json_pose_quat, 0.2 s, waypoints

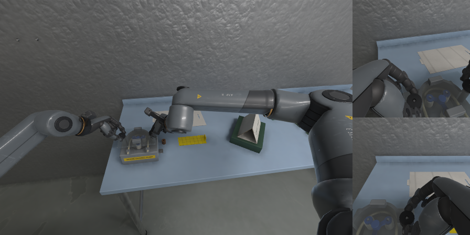R 567 -35 982, 17 54 -82, 91 -41 -8, 9, tips 14 29 122, 25 64 125, 6 45 63, -14 43 56. L 586 99 982, -13 -56 -82, -99 10 9, 10, tips 16 -27 124, 25 -63 125, 6 -45 63, -14 -43 56. Base. Head -14 39. Camera 132 -22 1406, 75 -19 -63, -25 -97 0
{"right": {"position": [0.567, -0.035, 0.982], "rotation": [0.193, -0.808, -0.509, -0.225], "gripper": 0.009, "thumb": [0.014, 0.029, 0.122], "index": [0.025, 0.064, 0.125], "middle": [0.006, 0.045, 0.063], "ring": [-0.014, 0.043, 0.056]}, "left": {"position": [0.586, 0.099, 0.982], "rotation": [0.249, 0.649, -0.699, 0.167], "gripper": 0.010, "thumb": [0.016, -0.027, 0.124], "index": [0.025, -0.063, 0.125], "middle": [0.006, -0.045, 0.063], "ring": [-0.014, -0.043, 0.056]}, "base": [0.000, 0.000, 0.000], "head": [-0.248, 0.682]}

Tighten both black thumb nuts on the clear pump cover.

{"right": {"position": [0.569, -0.035, 0.981], "rotation": [0.192, -0.808, -0.511, -0.224], "thumb": [0.013, 0.028, 0.122], "index": [0.025, 0.065, 0.125], "ring": [-0.013, 0.042, 0.056]}, "left": {"position": [0.587, 0.100, 0.981], "rotation": [0.247, 0.645, -0.703, 0.168], "thumb": [0.016, -0.026, 0.124], "index": [0.025, -0.064, 0.125], "ring": [-0.013, -0.042, 0.056]}, "base": [0.000, 0.000, 0.001], "head": [-0.234, 0.681]}
